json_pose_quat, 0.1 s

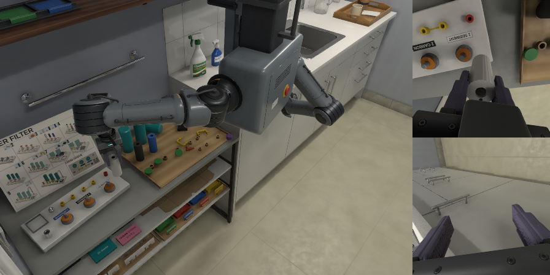R 18 -593 66, -4 -71 -70, -2 70 -71, 94. L 459 335 177, 0 0 -100, -50 -86 0, 39. Base. Camera -387 925 1118, 41 -64 -65, -84 -54 0
{"right": {"position": [0.018, -0.593, 0.066], "rotation": [0.023, 0.000, -0.922, 0.387], "gripper": 0.094}, "left": {"position": [0.459, 0.335, 0.177], "rotation": [0.001, -0.965, 0.261, 0.001], "gripper": 0.039}, "base": [0.000, 0.000, 0.000]}

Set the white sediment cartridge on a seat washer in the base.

{"right": {"rotation": [0.023, -0.001, -0.922, 0.387]}, "left": {"position": [0.472, 0.370, 0.163], "rotation": [0.000, -0.972, 0.235, 0.001], "gripper": 0.035}}
